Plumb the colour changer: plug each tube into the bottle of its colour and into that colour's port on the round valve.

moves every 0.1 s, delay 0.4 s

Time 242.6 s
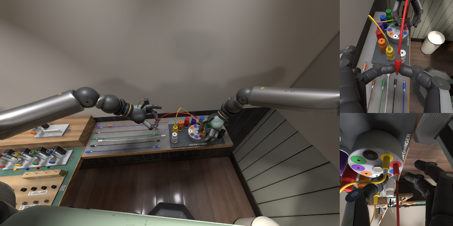C546 R545642346449585487524499403030t500476645i523541647m500523647r477542647e614542294 L484614345577562514514505401004t500513629i523422645m500491630r477422645e369563287

R526455505499505501500e506477487
R527454506498505501500e506481488
R527453506497506501500e506487489
R524453503496508502500
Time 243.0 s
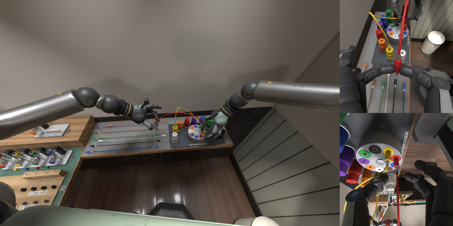C546 R548635347449585487524499403030t500476645i523541647m500523647r477542647e617538291 L484614345577562514514505401004t500513629i523422645m500491630r477422645e369563287

R512456494494515503500
R497463484492521504500
R484476475491524505500
R474486471491526506500
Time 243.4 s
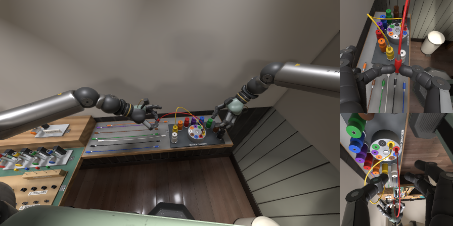C546 R561613350446583489515497401030t500476645i523541647m500523647r477542647e621530284 L483614345577562514514505401004t500513629i523422645m500491630r477422645e369563287

R469491469491527506500
R467491470490527506500
R466492471490527506500e512510476
R465493473490527506500
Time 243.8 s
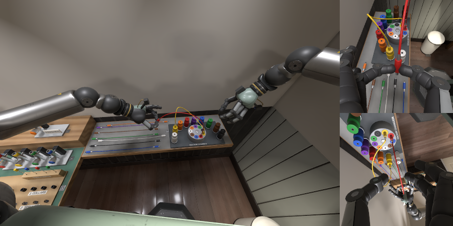C546 R561597345439579497487487402030t500476645i523541647m500523647r477541647e630530272 L484614345577562514514505401004t500513629i523422645m500491630r477422645e369563287

R462495477490527506500
R458497483490526506500
R454500490490526506500
R451503496490527506500e482487537
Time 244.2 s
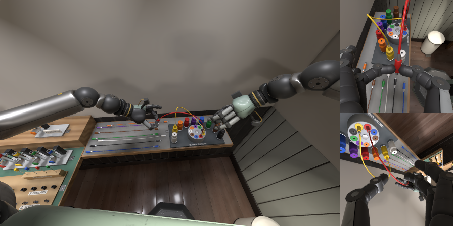C546 R547594333435575513451471418030t500476645i523541647m500523647r477541647e638538259 L483614345577562514514505401004t500513629i523422645m500491630r477422645e369563288

R449504498491527506500
R448503499491527506500
R448503499491527506500
R450504501491526505500e436472557
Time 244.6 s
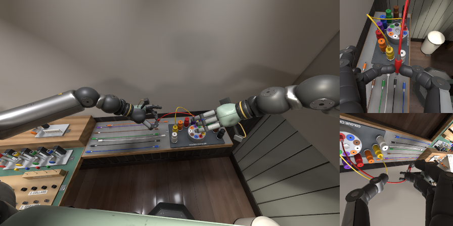C546 R532592326436572526429458443030t500476645i523541647m500523647r477541647e637538262 L483614346577562514514505401004t500513629i523422645m500491630r477422645e369563288

R458506510492522505500e438478545
R468508519495516504500
R481512525497509502500
R490514527
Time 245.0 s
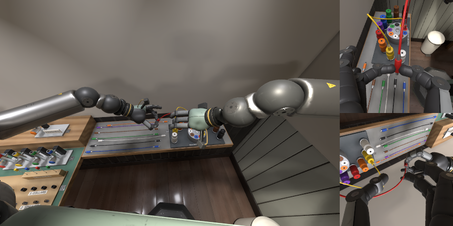C546 R507594326445572543418445486030t500476645i523541647m500523647r477541647e620529285 L484615345577562514514505401004t500513629i523422645m500491630r477422645e369563288

R492515523
R491515517
R490513512
R492511509
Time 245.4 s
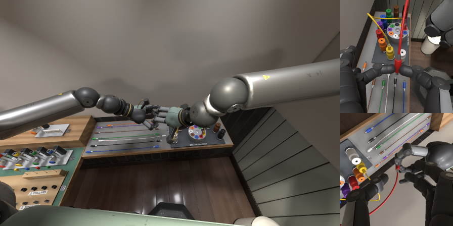C546 R493599334452573549421440511030t500476645i523541647m500523647r477541647e599524301 L484615345577562514514505401004t500513629i523422645m500491630r477422645e370563288

R496506505
hold
hold
hold
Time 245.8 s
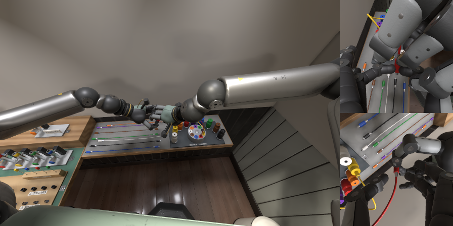C546 R488605342452573549421440512030t500476645i523541647m500523647r477541647e594531305 L484615345577562514514505401004t500513629i523422645m500491630r477422645e369563287

hold
hold
hold
hold
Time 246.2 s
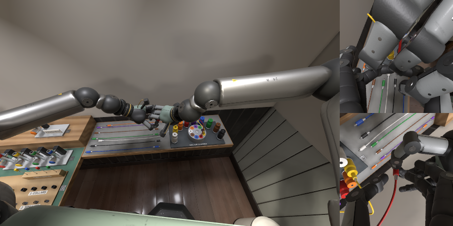C546 R487607344452573549421440512030t500476645i523541647m500523647r477541647e593532306 L484615345577562514514505401004t500513629i523422645m500491630r477422645e369563287

hold
Rt500509500m500492500
Rt500515500m500490500
Rm500490500
Rm500489499
Rm500491498
Rt500506499
Rt500508498m500491497
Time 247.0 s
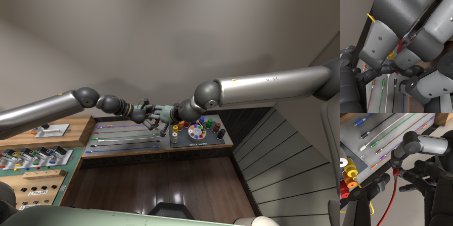C546 R487607344452573549421440512018t500482645i523541647m500518647r477541647e593532306 L484615345577562514514505401004t500513629i523422645m500491630r477422645e369563287

Rt500510497m500488496
Rt500511495m500486495
Rt500511494m500485494
Rt500512493m500484493
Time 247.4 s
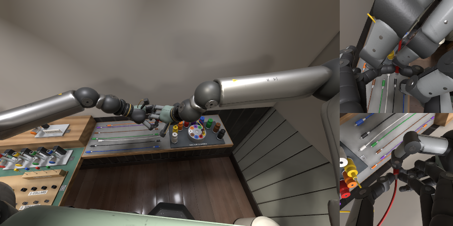C546 R487607344452573549421440512004t500488646i523541647m500510647r477541647e593532306 L484615345577562514514505401004t500513629i523422645m500491630r477422645e369563287

Rt500512492m500484492
hold
hold
hold
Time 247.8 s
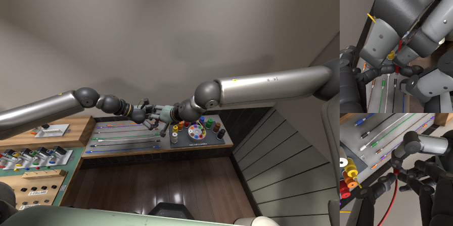C546 R487607344452573549421440512002t500490646i523541647m500509647r477541647e593532306 L483615345577562514514505401004t500513629i523422645m500491630r477422645e369563287

hold
hold
hold
hold
R502499498
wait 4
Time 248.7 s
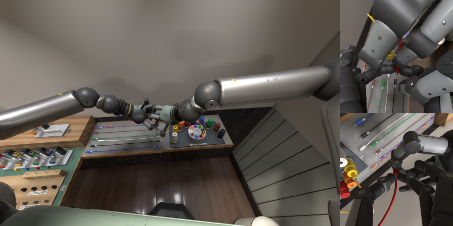C546 R487607344452573549421440512001t500489644i523541647m500508646r477541647e593532306 L484615345577562514514505401004t500513629i523422645m500491630r477422645e369563287

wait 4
Rt500490500m500509500
Rt500485499m500508499
Rt500486498
Rt500490500m500510500
Rt500498501m500505501
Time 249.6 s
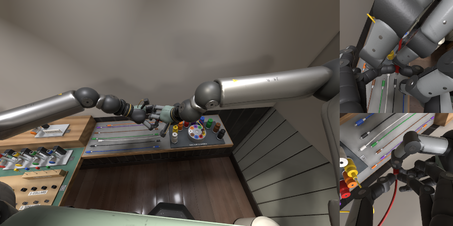C546 R487607344452573549421440512001t500489644i523541647m500508646r477541647e594532306 L484615345577562514514505401004t500513629i523422645m500491630r477422645e369563287

Rt500502502
Rm500500501
hold
hold
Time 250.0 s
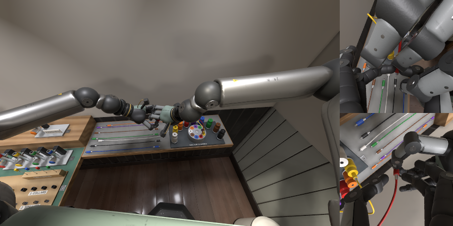C546 R487607344452573549421440512025t500476643i523541647m500519645r477541647e594532306 L484615345577562514514505401004t500513629i523422645m500491630r477422645e369563287

hold
hold
R501499499498499500500
R500499500496498500500e500497499
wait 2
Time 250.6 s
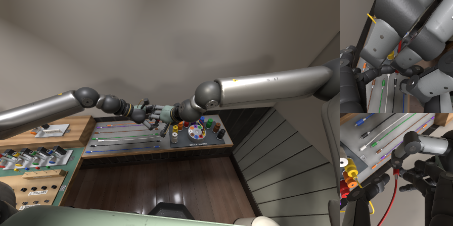C546 R487607344452573549421440512024t500478645i523541647m500520646r477541647e594532306 L484615345577562514514505401004t500513629i523422645m500491630r477422645e369563287

hold
Rt500512500m500490500
hold
Rm500490499
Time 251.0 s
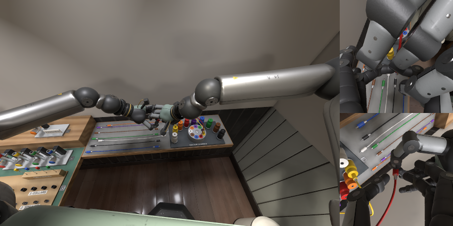C546 R487607344452575546420441513024t500478645i523541647m500520646r477541647e594531305 L484615345577562514514505401004t500513629i523422645m500491630r477422645e369563287

Rm500492499
Rt500506500m500493499
Rt500508499m500490497
Rt500510498m500487495
Rt500511496m500485493
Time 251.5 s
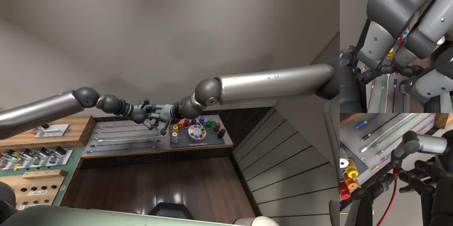C546 R487607344452575545420441513006t500487645i523541647m500511647r477541647e594531305 L484615345577562514514505401004t500513629i523422645m500491630r477422645e369563287

Rt500512495m500484492
Rt500512493
Rt500513492m500484492
hold
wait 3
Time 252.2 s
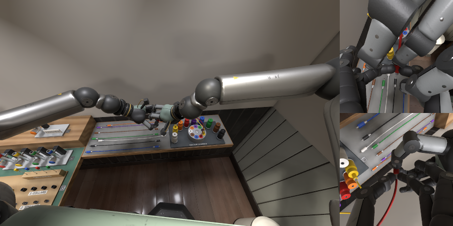C546 R487607344452575545420441513001t500490646i523541647m500509647r477541647e594531305 L483615345577562514514505401004t500513629i523422645m500491630r477422645e369563287

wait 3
Rt500501500m500497499 Lt500485490m500525478
Rt500501501m500495498 Lt500493496m500513491
Rt500502501m500492497 Lt500501500m500501500
Rt500505500m500489496 Lm500499500
Rt500508498 Lt500501500
